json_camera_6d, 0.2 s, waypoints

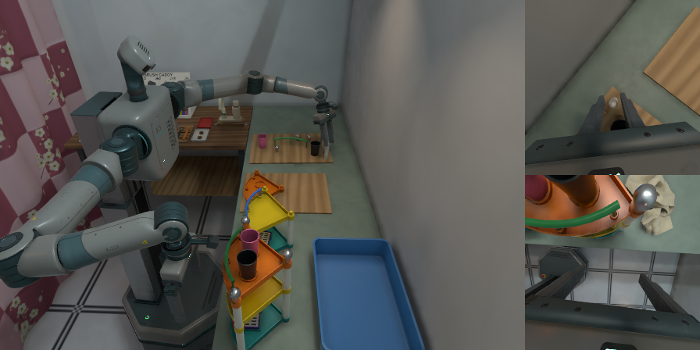R -193 312 899, 2 81 58, -14 58 -80, 128. L 348 -172 1791, 23 90 37, -72 42 -56, 37. Base. Camera 1031, -2 -81 -59
{"right": {"position": [-0.193, 0.312, 0.899], "rotation": [0.990, 0.063, -0.124, -0.138, 0.582, -0.802], "gripper": 0.128}, "left": {"position": [0.348, -0.172, 1.791], "rotation": [0.656, 0.140, -0.742, -0.719, 0.417, -0.556], "gripper": 0.037}, "base": [0.000, 0.000, 0.000]}

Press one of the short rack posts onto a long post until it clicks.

{"right": {"position": [-0.193, 0.312, 0.899], "rotation": [0.990, 0.063, -0.124, -0.138, 0.581, -0.802], "gripper": 0.128}, "left": {"position": [0.349, -0.143, 1.813], "rotation": [0.656, 0.139, -0.742, -0.718, 0.418, -0.557], "gripper": 0.037}, "base": [0.000, 0.000, 0.000]}
